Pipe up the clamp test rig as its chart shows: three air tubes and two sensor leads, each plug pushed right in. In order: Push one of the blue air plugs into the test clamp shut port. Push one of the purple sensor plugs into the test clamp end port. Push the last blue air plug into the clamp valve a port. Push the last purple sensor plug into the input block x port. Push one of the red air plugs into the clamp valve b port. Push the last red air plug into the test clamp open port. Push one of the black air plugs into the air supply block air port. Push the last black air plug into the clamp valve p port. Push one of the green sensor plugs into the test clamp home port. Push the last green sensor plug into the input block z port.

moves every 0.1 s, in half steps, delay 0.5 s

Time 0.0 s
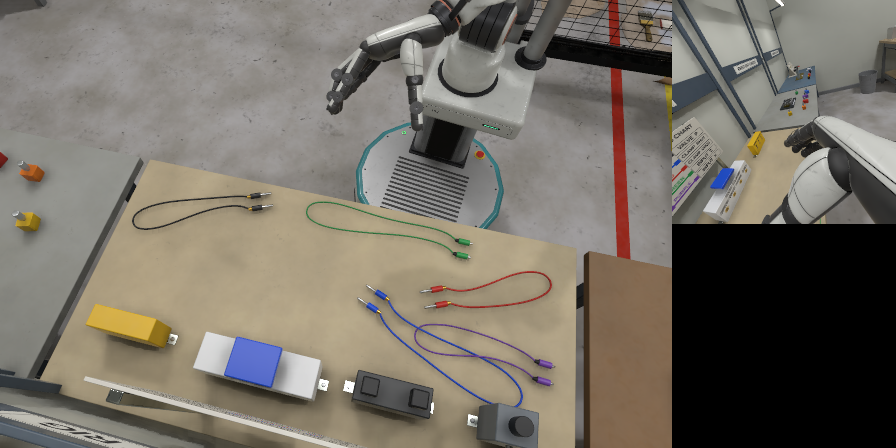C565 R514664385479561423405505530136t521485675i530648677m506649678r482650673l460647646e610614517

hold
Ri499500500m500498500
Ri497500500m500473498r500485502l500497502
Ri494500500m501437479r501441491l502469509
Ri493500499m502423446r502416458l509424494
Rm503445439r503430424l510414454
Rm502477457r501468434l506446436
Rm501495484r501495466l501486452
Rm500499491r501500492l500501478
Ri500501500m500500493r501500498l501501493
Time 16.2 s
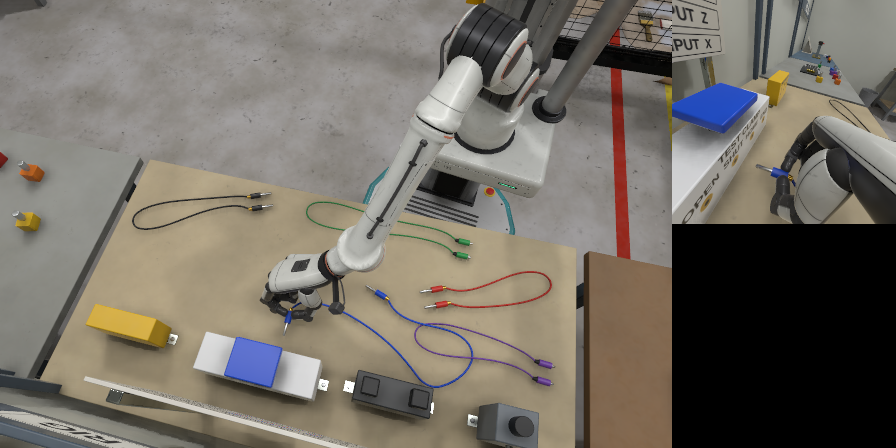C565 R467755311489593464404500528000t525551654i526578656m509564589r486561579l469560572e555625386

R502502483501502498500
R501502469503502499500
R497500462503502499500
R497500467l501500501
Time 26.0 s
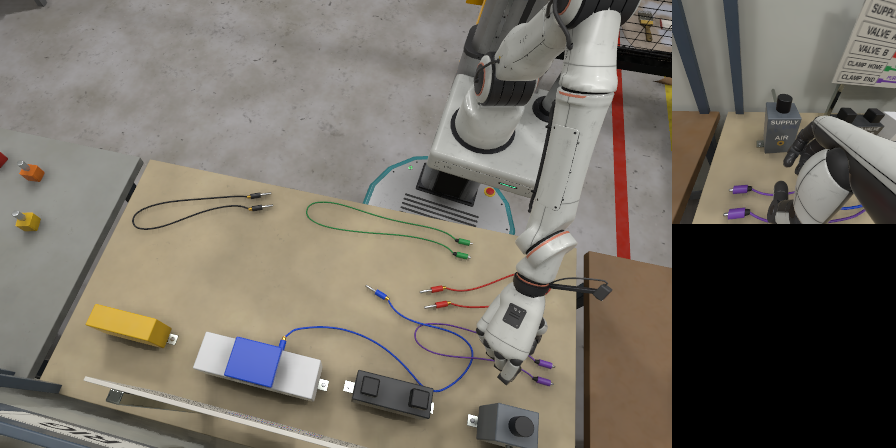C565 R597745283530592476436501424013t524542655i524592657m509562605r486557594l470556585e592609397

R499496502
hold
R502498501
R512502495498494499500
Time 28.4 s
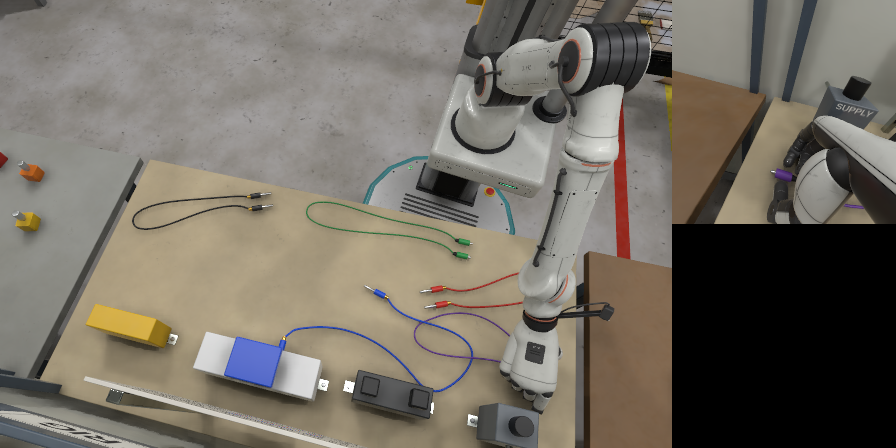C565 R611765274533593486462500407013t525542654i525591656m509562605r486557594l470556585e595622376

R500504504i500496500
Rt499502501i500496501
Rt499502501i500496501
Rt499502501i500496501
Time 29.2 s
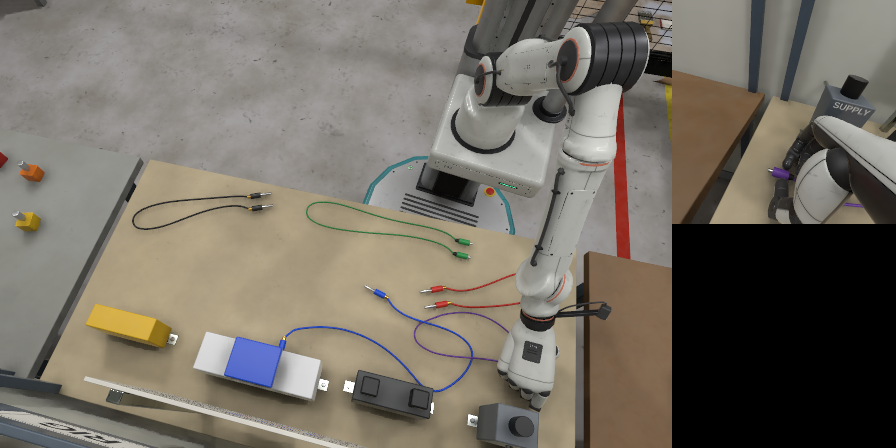C565 R610765275533593486462500407006t525546654i525585656m509562605r486557594l470556585e595622376

Rt500503499i501497498m500500497r500501497l501500497
Rt500505498i501495497m500499495r500500496
Rt500505498r500500496l501501496
Rt500506498i501494497m500500495r500500496l501501496
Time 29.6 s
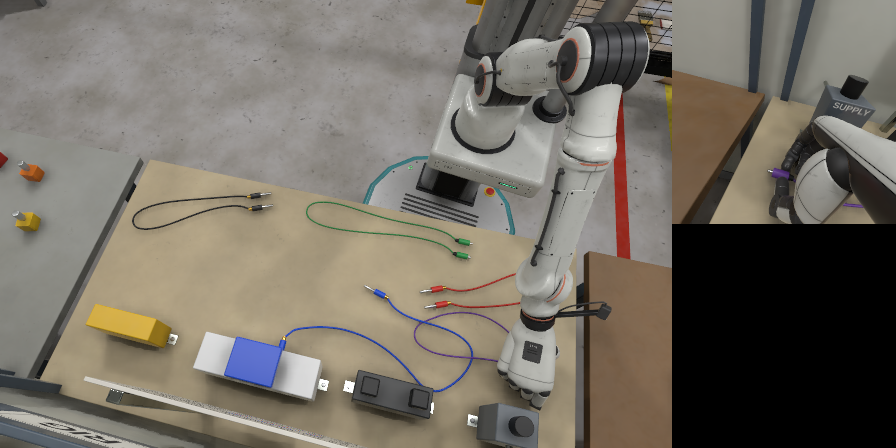C565 R610765275533593486462500407002t525548654i526581657m509562605r486557594l470556585e595622376

Rm500500495r500500496
Rr500501496l500501497
Rm500500496r500501496l500501497
R499490502500502500500t501513495i502488494m500500496r500501496l500501497
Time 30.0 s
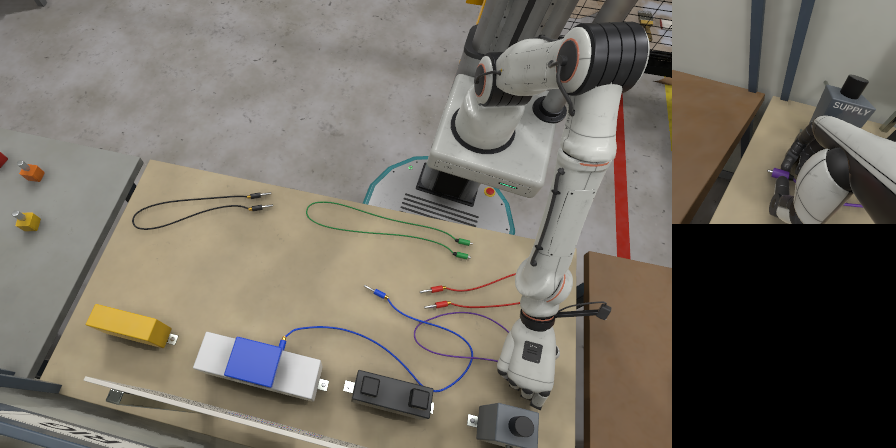C565 R610765275533593486462500407000t525549654i526580656m509561602r486557590l470556582e595622376

R499470502500506500500t502521491i504481489m500501497r499501497l500501497
R494452503498508499500t503521490i504480488m500501497r499501497l500501497
R484446510500510500500t502518492i504483491m500501497l500501497
R459458514500514500500t502520490i504481489m500501497r500502498
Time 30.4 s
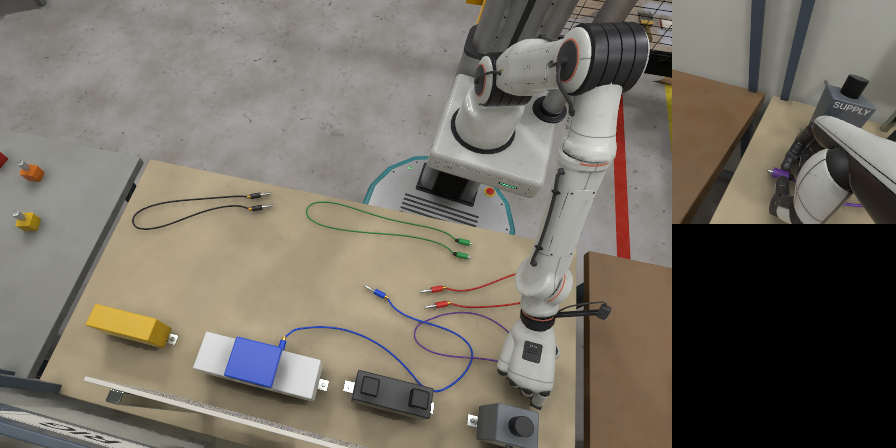C565 R610765275533593486462500407000t525550653i526580656m509561596r486557586l470557578e595622376

R433474521500518500500t503522489i505479488m500502498
R410488525500520500500t503523488i505477487r500502499
R399494529502522501500
R394498530502524501500i505478486
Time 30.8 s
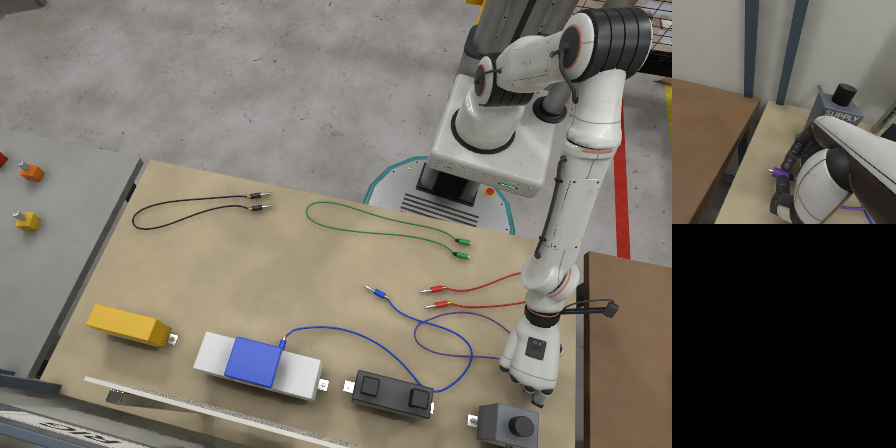C565 R609758275533593484458500409000t525551654i526579656m509562592r486558581l469559574e595619380

R394500530500524500500
R393500532499524502500
R393500532501524503500
R394500530501524503500
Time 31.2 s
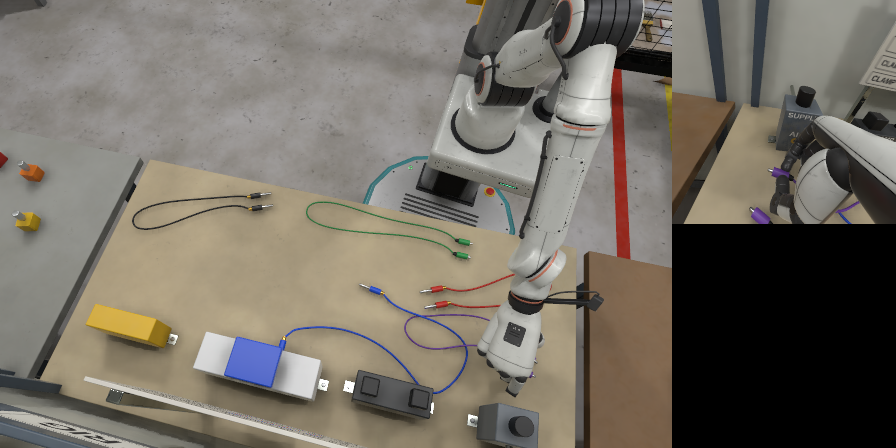C565 R594753279531593480445500416000t525551654i526579656m509564589r486560580l469559572e591614387

R391500531502526501500
R394500530502526501500
R394500530501524503500
R396502531501524503500
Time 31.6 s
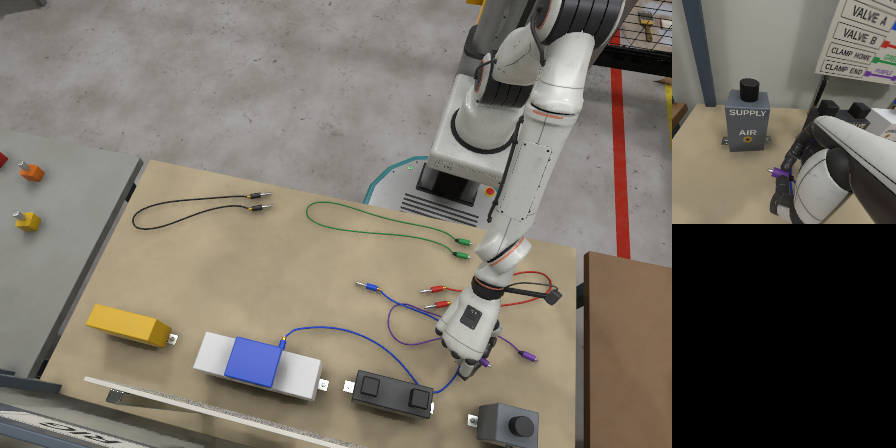C565 R571753285527593475431500427000t525551654i526579656m509564589r486561580l469559572e585613391

R391500531501526503500
R395500528501524503500
R394500530501524503500
R397500529501526503500
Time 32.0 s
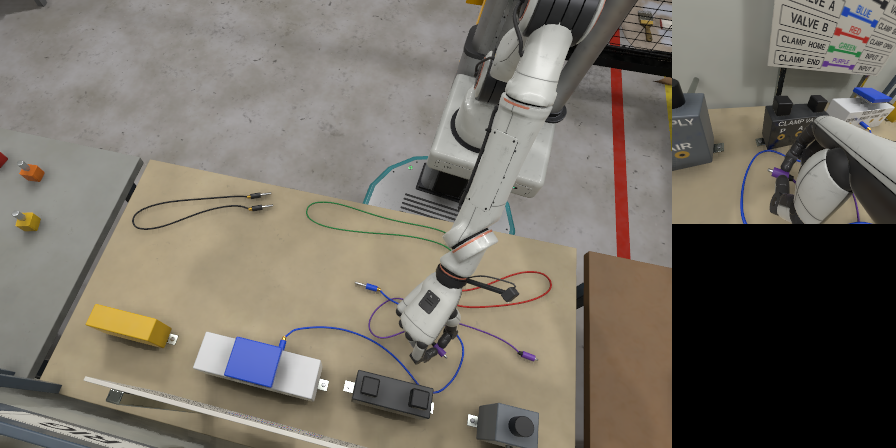C565 R548752291522593471419501441000t525551654i526579656m509564589r486561580l469559572e580612393

R397500529501526503500
R398498530501524503500
R397498529501524503500
R399498529501524503500
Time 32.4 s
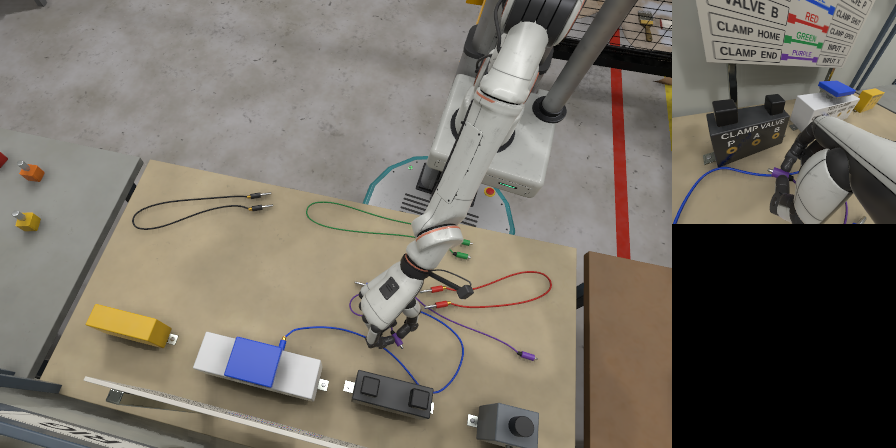C565 R525752297517593468410501457000t525551654i526579656m509564589r486561580l469559572e573613394

R398498528501526503500
R398498528501526503500
R398496528501526503500
R398496528501524503500
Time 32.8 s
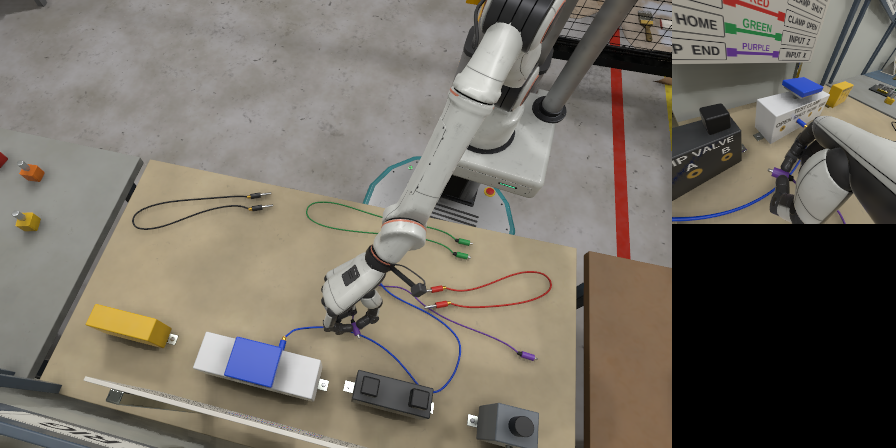C565 R502752304511593466404501474000t525551654i526579656m509564589r486561580l469559572e566615394

R398494528501524503500
R396494527501526503500
R396494527501526503500
R399498524501524503500
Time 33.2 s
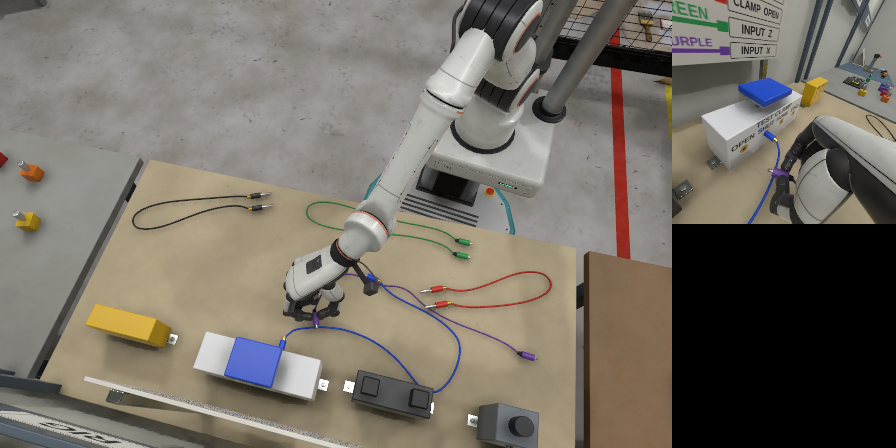C565 R480752310504593464400501492000t525551654i526579656m509564589r486561580l469559572e559618393

R403502517501526503500
R425508506501522503500
R453516491501518503500
R477514488501512503500
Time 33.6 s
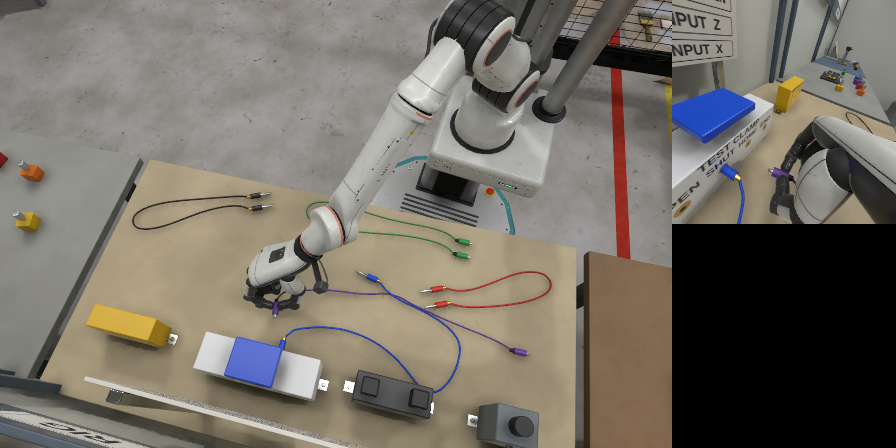C565 R457752316498593465401502510000t525551654i526579656m509564589r486561580l469559572e550624392

R493506492
Rt502521489i504480488m500500499r499501499
Rt502517491i504484491m500500498r499502498l500501499
Rt501513493i502488493m500501497r500501497l500501498
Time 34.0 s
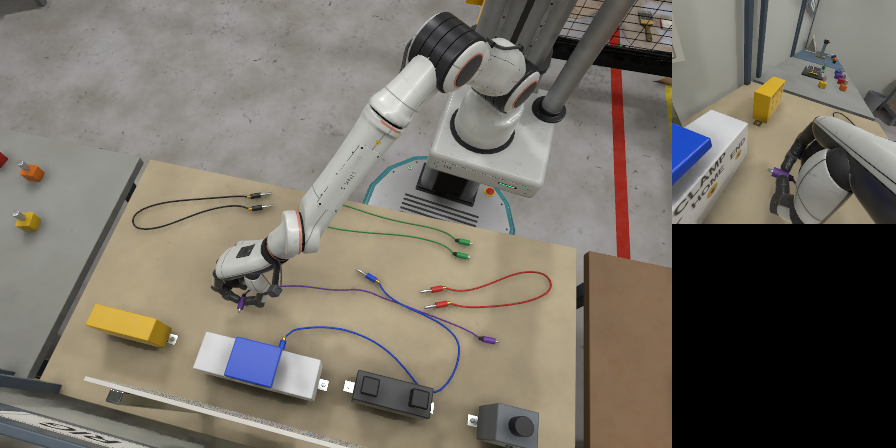C565 R438754318492594466404502527000t525551654i526579656m509564589r486561580l469559572e541632390

Rt501511495i498490495m500500499r500501498
Rl500499500
R503496499t503513494i500488494m500499502r500500501
Rt503511495i501490495
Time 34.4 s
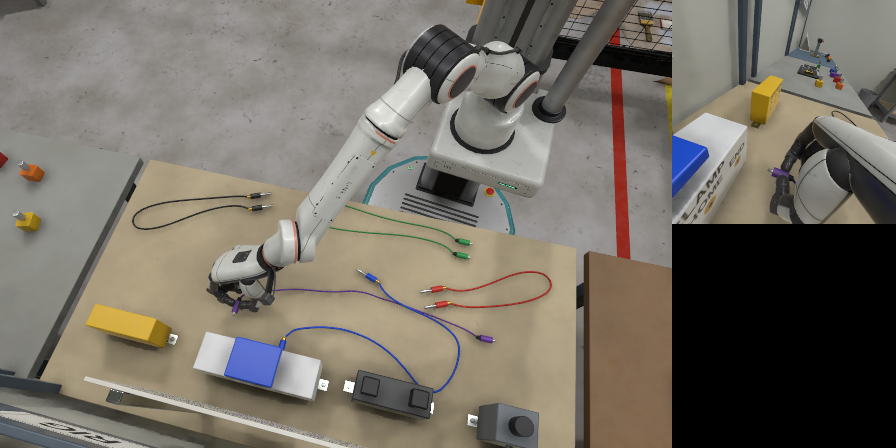C565 R436756317490594466405501530000t525551654i527579656m509564589r486561580l469559572e539635387

Rl501500501
Ri502491495
hold
R501498498502500501500
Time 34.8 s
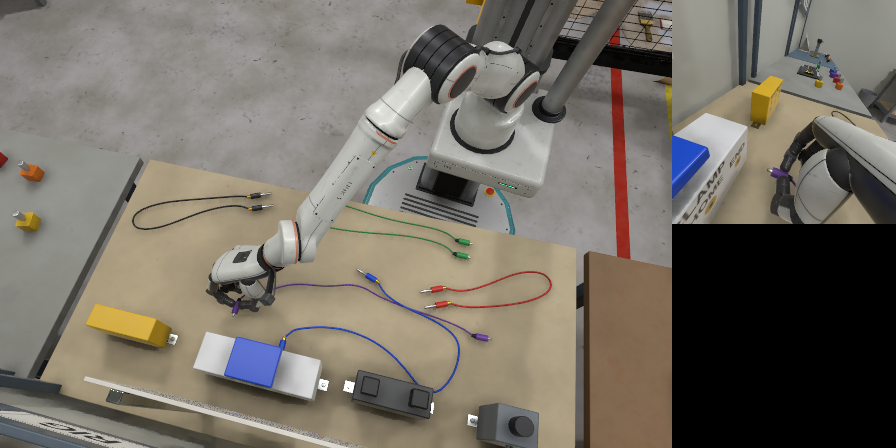C565 R436756317490594466405501530000t524551654i527579657m509564587r486562578l468560571e539635387

R499496484504500500500
R499496468507498499500
R497496458t503512494i502489494
R494498459503498499500t502515493i502487493
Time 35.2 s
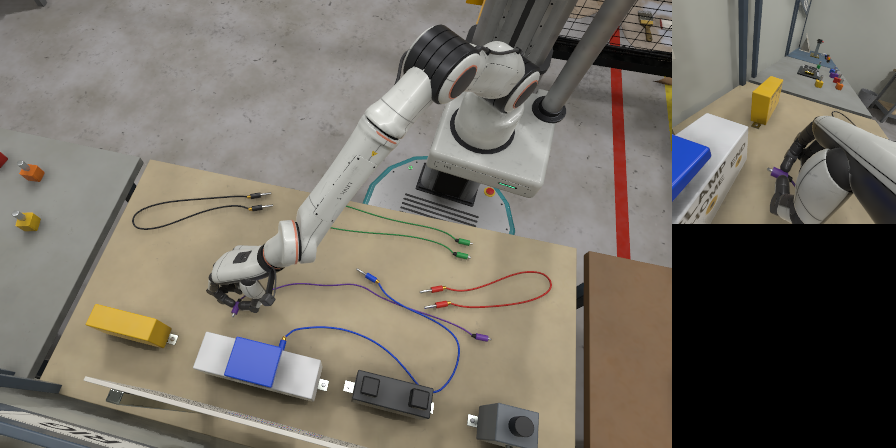C565 R436755317490594466405501530000t525551654i527579657m509564589r486562579l468560572e540635387

R493498462t503517491i503485491
R493498469t503519490i503483490
R498496478499500502500t503521489i503480488
R500494487t503517491i500484490m500500499
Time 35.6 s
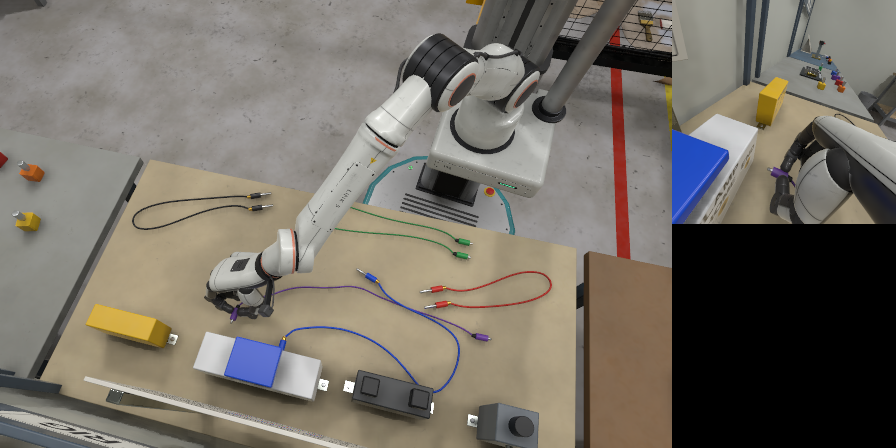C565 R436755312491595470404500529000t525551654i526579657m509564589r486562579l468560572e539638385

R503492486t502513494i499487493m500501498r499501499l500501499
R504492484t504514493i501487493m500501499l501500500
R503494481t504517491i502485491m500500501
R500496482t505519490i504483490r500499500
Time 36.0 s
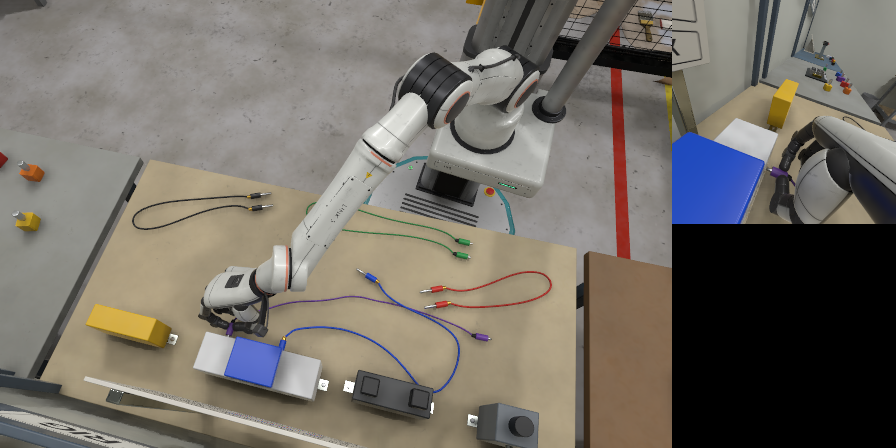C565 R434756304492595471404500529000t525551654i530579657m509564589r486562579l468560572e538643380

Rt505521488i504480488
R502494488t506523487i505478486
hold
hold
